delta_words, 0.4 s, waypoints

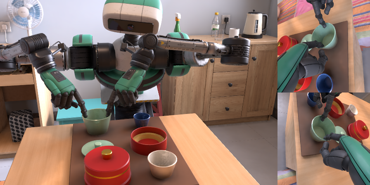R -238 360 780, -15 99 7, 88 17 -44, 0, tips 33 79 94, 32 117 118, 5 40 64, -10 37 58, -22 37 54. L -35 364 810, 11 99 10, 72 -15 68, 0, tips 33 -78 95, 31 -117 118, 5 -40 64, -10 -37 59, -22 -37 54. Base. Camera 1194, 0 36 93, 100 0 0

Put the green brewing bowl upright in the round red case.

R left 1 up 18 tipaway 0t500500500i495489505m500500501r500500500l501500501 L up 18 away 1t500500501i495511504m500500500r500500501l500500500 B500500500
